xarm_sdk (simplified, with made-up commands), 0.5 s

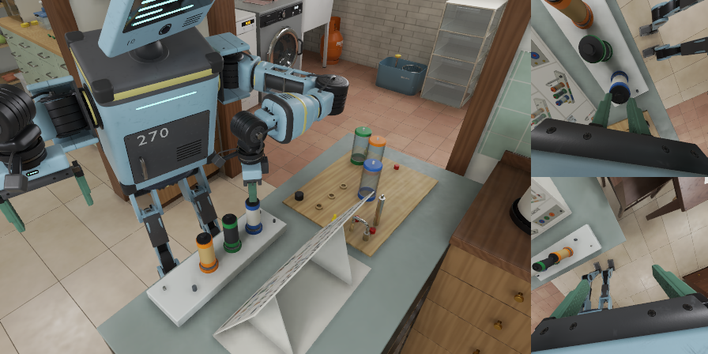R 392 -331 1184, 0 0 -100, 0 -100 0, 110. L 380 110 994, 0 0 -100, -88 48 0, 27. Base. Camera 1023 -263 1650, -65 42 -63, 56 83 -2
right.set_servo_cartesian([391.6, -331.0, 1183.8, -180.0, -0.2, 0.1])
right.set_gripper_position(850)
left.set_servo_cartesian([380.2, 110.2, 993.6, -179.8, -0.2, -118.4])
left.set_gripper_position(211)
base.move(0.0, 0.0, 0.0)

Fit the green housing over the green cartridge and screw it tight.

right.set_servo_cartesian([391.4, -331.0, 1183.5, -180.0, -0.1, 0.1])
left.set_servo_cartesian([371.1, 171.1, 1083.0, -180.2, -0.1, -101.9])
left.set_gripper_position(551)
base.move(-0.2, 0.1, 0.0)
